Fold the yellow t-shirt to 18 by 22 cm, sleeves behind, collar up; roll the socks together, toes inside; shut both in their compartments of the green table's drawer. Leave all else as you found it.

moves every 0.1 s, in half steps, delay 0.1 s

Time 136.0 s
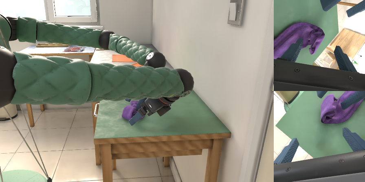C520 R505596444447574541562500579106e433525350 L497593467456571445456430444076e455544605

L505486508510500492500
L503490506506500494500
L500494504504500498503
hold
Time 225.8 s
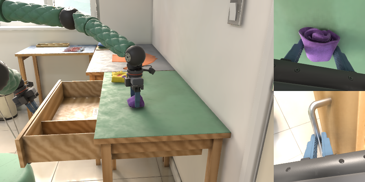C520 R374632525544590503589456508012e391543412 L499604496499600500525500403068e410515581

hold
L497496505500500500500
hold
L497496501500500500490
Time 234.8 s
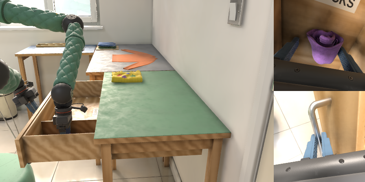C520 R374632525544590503589456508012e392542413 L425640471502599487511487402094e410525589

L500496504503500499500e497504489
Le497504489
hold
hold
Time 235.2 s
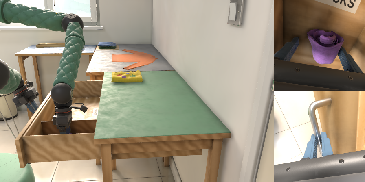C520 R374632525544590503589456508012e392543413 L425640472502599488511488401094e410524588

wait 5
L500492496502500501503
L500486493
L497476494504500500500
L497468498
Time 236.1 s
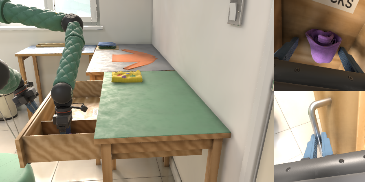C520 R374632525544590503589456508012e392543413 L425638471501599490511490401097e410523587

L497456501504502500500
L498448503e502474492
L499438502503502499500
L496438502504502500500
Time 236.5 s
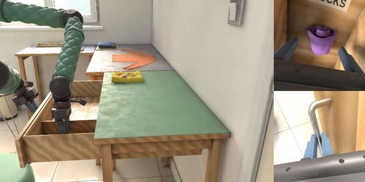C520 R374632525544590503589456508012e392542413 L425628470501600492510492401097e411516587

L498438503504504500500
L498440503504504500497
L498444515503506499500e503472511
L494448529502512501500e505472519
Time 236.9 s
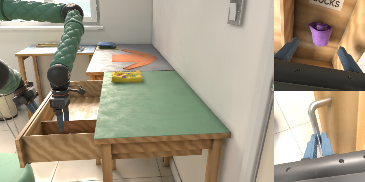C520 R374632525544590504589456508012e392542413 L424618471501600495508495400094e411510588

L496446549503518499500e508468537
R501500503500502500510e496494495 L495444564504522500496e506468552
R501500503500502500508 L495444579504524500500e505462566
R499500502500502500522 L491452585504526500500e504472572
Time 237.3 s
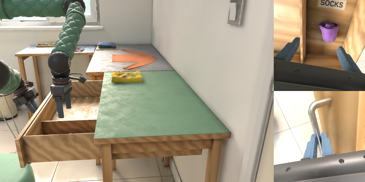C520 R374632525544590503590456508022e392543413 L424606484500600497493497400090e413499600

R499498502 L493452586504528500500e501470573
R499496502 L494458578502526501495e499476564
R497494501 L495462567502522501500e497478556
R495490501 L496468554503516499500
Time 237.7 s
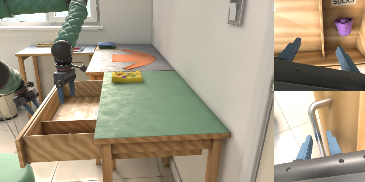C520 R374632525544590503590456507034e392543413 L423597500500600499474499403085e413491615

R495492501 L495482532503510499500
hold
hold
hold
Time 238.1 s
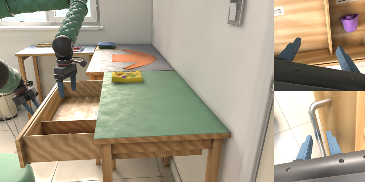C520 R374631525544590503590456507034e392543413 L422595503500600500470500405085e412489619

hold
R497494501499498502500 L498496520500504500500
R495488501500498504500 L496494537500510500497
R493484500499500509500 L494494553500514500500
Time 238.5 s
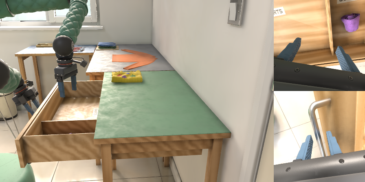C520 R374630525542591503590457508034e392542412 L423595507500600500467500406085e412489622

R492484502498500511500 L491494558500516500500
R493480500498500511500 L492494568500518500500e492500556
R493478500498500511500 L491494574500520500496e489494561
R493474500499500513500 L490494580500522500500e486494571
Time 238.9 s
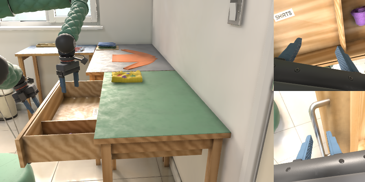C520 R373627525536593503593464508034e392538411 L421594520500600500455500411078e410486635

R493474500498500515500 L488494586500524500500e483498571
R496468500500502516500 L490494592500526500500e479498578
R499462497500506516500 L491494594500528500497e475498581
R504454493503512518500 L490492599502528501500e472500583
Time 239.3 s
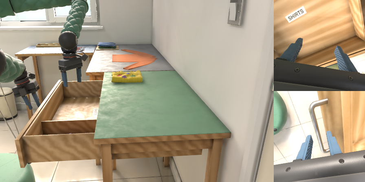C520 R372621524525597502597475507034e392532409 L420594538500600499440500420075e405484651

R509444489504518521503 L488492602502530501500e467496587
R510440487506522522500 L488494602500530500500e462498587
R513438489506524522500 L489494605500530500496e457500593
R516444493508524518500 L489492605500530500500e452500593
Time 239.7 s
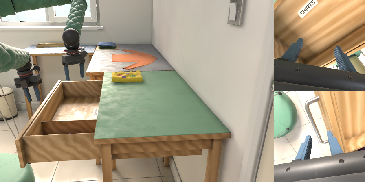C520 R375609522510599503599490491037e388522401 L418593559500600499424500435071e397482671

R517452499510524515500 L488492607500532500500e449498586
R522460502511522513500 L489492605502532501500e448496581
R530464504512522512503 L490494603502530501496e444500583
R539466505513524510500 L489494601500528500500e442502575
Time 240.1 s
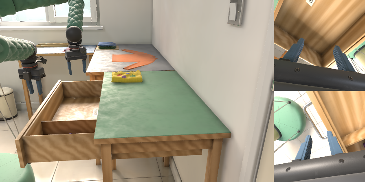C520 R380600521501599510597501475037e382517394 L416592581500600500411500454067e385480690

R546466509512524507500 L490494596501528498500
R553466508512524507500 L489494593501526498500
R559466510512524507500 L492492588500524500497
R564470510512524507500e496488495 L492494581502522501500e448504553
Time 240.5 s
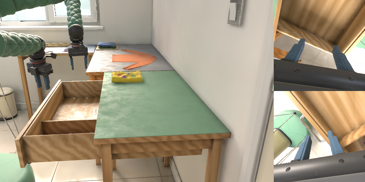C520 R391594523498598519591510459040e379515390 L414591600501600499404500472064e371480706

R568472510512524507500e499486502 L491496578502522501500e446516552
R572472512512524507503 L491494569500520500500e448520548
R572476512510524506504 L492496560500518500496
R576478513513524505500 L494494553500516500500
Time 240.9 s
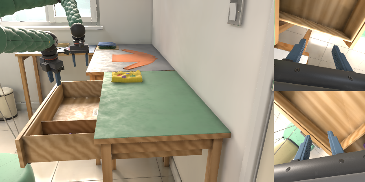C520 R406589525497596527581518445044e379512390 L413590615500600499401500486060e359483717

R576482513513524505500 L495496544500512500500e468522527
R576488513514524508500 L496496526e485522514
R573490513514522508500 L498498508503502499500e501512503
R577494515514522508500 L498498499e510504494
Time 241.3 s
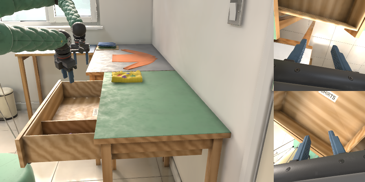C520 R420586528497593535571527435044e379513391 L412590621500600499400500492060e353485721

R577498520514520511504 Le511504493
R582498530516522512500
R589500539516522512506
R593502548515522514500e546530555
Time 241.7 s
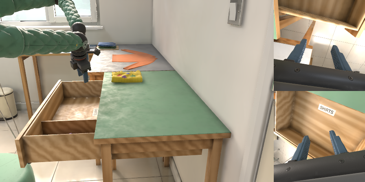C520 R439586534495588547556541428050e385517397 L412590621500600500400500492060e353485721

R596502554517524515500e549528562
R599502561519524516500e553530571
R596504562517524515503
R589504562515522514500
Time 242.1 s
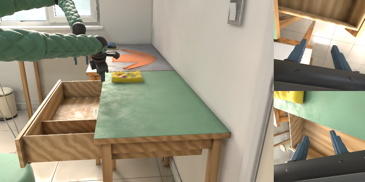C520 R460587546494581558539555426053e394522409 L413590621500600500400500492060e354485721

R587504565517522515500
R575508561515518514500
R566508558513516513503e537538575
R551508551512514512500e530532567
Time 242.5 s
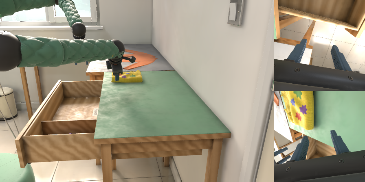C520 R476589558493574567522566428056e402530423 L413590621500600500400500492060e353485721

R540506547513512510500e522534557
R529512541512510507500
R523518539512510507500
R520522540512508507500
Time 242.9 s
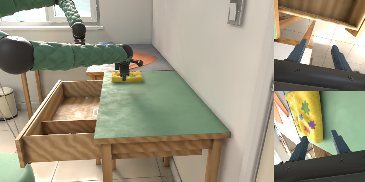C520 R483592567494569572513572432056e405534430 L412590621500600500400500492060e353485721

R516520532509506508500
R509512519507504504500
R503502506
hold
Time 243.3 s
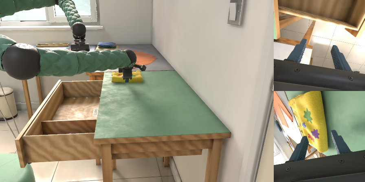C520 R487596573494564577507577436056e406541437 L413590621500600500400500492060e353485721

hold
hold
hold
R498496496
L499498497
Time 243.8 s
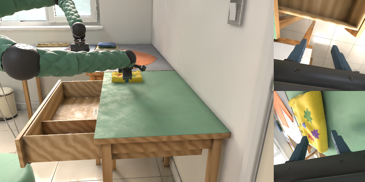C520 R486596573494564577507577437056e406541437 L412590621500600500400500492060e353485721

hold
L498496496
R499498497
hold
R501500503502500501500
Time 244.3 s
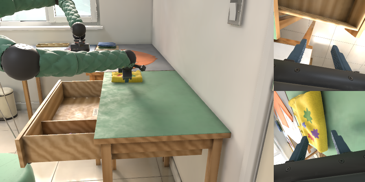C520 R486596572494564577507577437056e406541436 L412590621500600500400500492060e354485721

R505506512505502503500
R505510515
R502504508503502502500
R500496500
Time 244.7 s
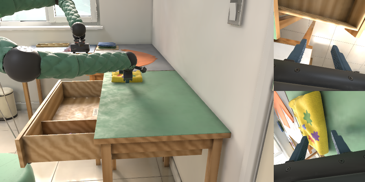C520 R487598574493562578506578438056e406543439 L412590621500600500400500492060e354485721

hold
hold
hold
R499506506487500499500e518482529
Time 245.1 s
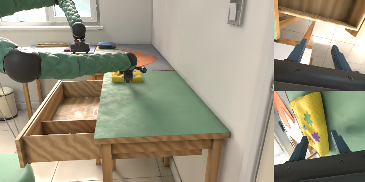C520 R488597575494561579505579439056e406544439 L412590621500600500400500492060e354485721

R496514514476500497494
R498512520474500496500
R495514516474500496494
R496510514476500497500
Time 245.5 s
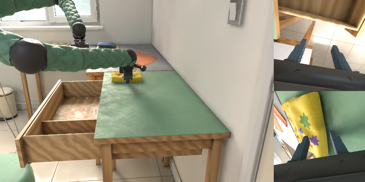C520 R487601578495572569506569428044e410537443 L412590621500600500400500492060e353485721

R497506512479500499494e521470547
R498506508487500499500
R498502503491500499493
R496504502
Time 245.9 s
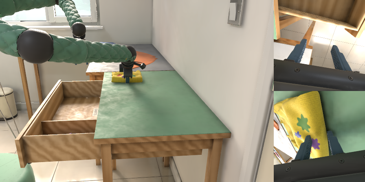C520 R487603580495581559507559419031e414530450 L412590621500600500400500492060e354485721

R498500503498500499494
R498502503
R497500505500500500493
R497500505
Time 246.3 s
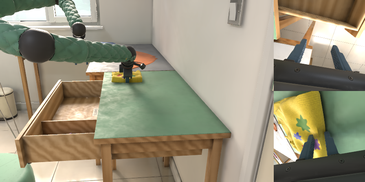C520 R487604582495581558507558419018e414530451 L412590621500600500400500492060e354485721

R498500503500500500494
R498502503
R498502503501500498494
R497500505501500498494
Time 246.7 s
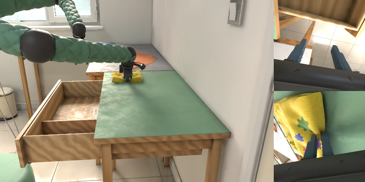C520 R487605583495581558507558419005e414530452 L412590621500600500400500492060e354485721

R497500505
hold
hold
hold
R497498501
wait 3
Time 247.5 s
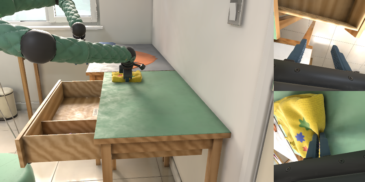C520 R487605584496581558507558419005e414531453 L412590621500600500400500492060e354485721

hold
R498494496496500500506
R500492493491500499516
R499492490487500499500
R499494486484500500511
R498490487482500499500
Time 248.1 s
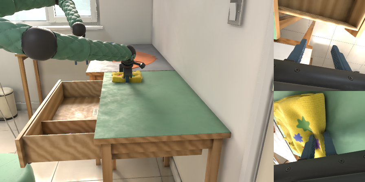C520 R487604583496585553507553415029e416526455 L412590621500600500400500492060e354485721

R500494484479500497512e515472537
R499492490478500498500e516466544
R501492491476500497508
R499488497473500498500
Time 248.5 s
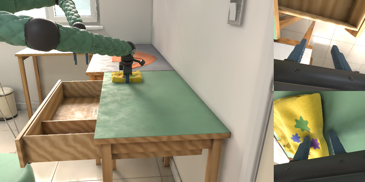C520 R487604580496592539507540408052e418518459 L413590621500600500400500492060e354485721

R497488498470500496508
R497488498470500496500
R498486499473500498500
R499490497484500500500
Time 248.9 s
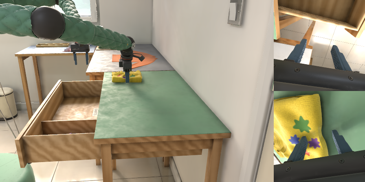C520 R487602580499597522508522403060e420512466 L412590621500600500400500492060e354485721

hold
hold
hold
hold
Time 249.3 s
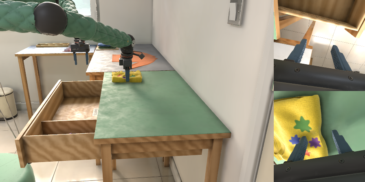C520 R487601580499599515508516402060e421509470 L413590621500600500400500492060e354485721

hold
R496498500
hold
hold
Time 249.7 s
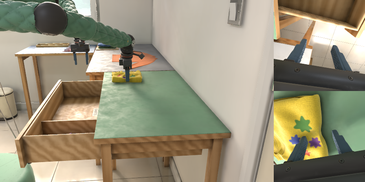C520 R487601581499599515508515402060e421509470 L412590621500600500400500492060e354485721

hold
R497502505498500499500
R497510512496500500500
R496516514496500500500
R498518508496500500500e502514536
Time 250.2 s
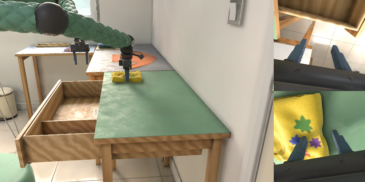C520 R487603582499599514508514401060e421510472 L412590621500600500400500492060e354485721

R497514501496500500500
R498510499496500500493
R497508501
R498506503498500499486
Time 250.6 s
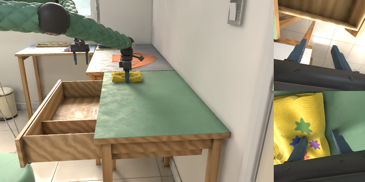C520 R487606583499599511508511401060e421510476 L412590621500600500400500492060e354485721

R497506505501500498500
R498506503503500499493
R497506505
R497506505502500501493
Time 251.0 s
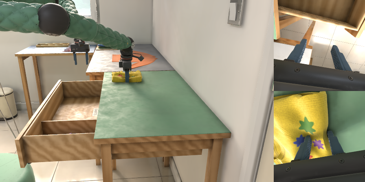C520 R487606585499599513508513401039e421511476 L412590621500600500400500492060e354485721

R496504507503500499500
R497506505503500499493
R496506507504500500500
R497506505504500500493
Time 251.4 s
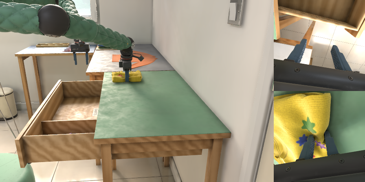C520 R487606586499599515508515401025e421512476 L412590621500600500400500492060e354485721

R496506507507500500500
R497506505507500500494
R496508507
R496508507502500501493
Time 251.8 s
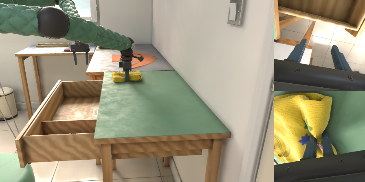C520 R487606588498598520508520402013e421514475 L412590621500600500400500492060e354485721

R495508509502500501493
R496508507
hold
hold
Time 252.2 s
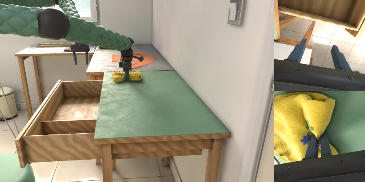C520 R486606589498598521508521403007e421514475 L412590621500600500400500492060e354485721

R496506502
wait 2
R496500502
R496494502
R496488502503500499500
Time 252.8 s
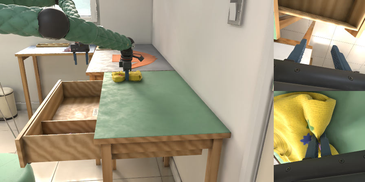C520 R486605589498598520508521402007e421514475 L412590621500600500400500492060e354485721

R497480501
R497470501505500499500e501498505
R497462501
R497456501504500500500
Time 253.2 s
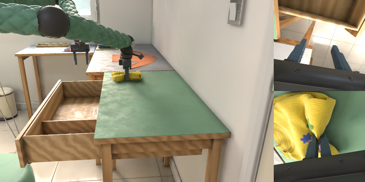C520 R486600590498597523508523403007e421511473 L412590621500600500400500492060e354485721

R498452503504500500500
R497454505504500500500
R497454505504500500500
R497458505504500500500e501494510
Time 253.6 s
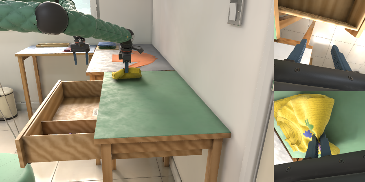C520 R486593591498597525508525404007e421509472 L412590621500600500400500492060e354485721

R499466502e502494515
R499480502502500501500
R498492499
R497498498
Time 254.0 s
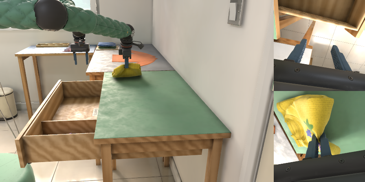C520 R486587592497596527508527404007e421506471 L412590621500600500400500492060e354485721

hold
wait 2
R498496496
hold
hold
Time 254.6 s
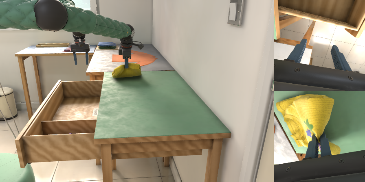C520 R486587591497596527508527404007e421506471 L412590621500600500400500492060e354485721

R499496497
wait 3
R496486502
R497476505
R497464510
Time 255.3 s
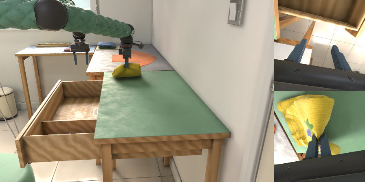C520 R486586592497596527508527404007e421506471 L412590621500600500400500492060e354485721

R497458512
R498452515
R496450514e503484527
R496450511
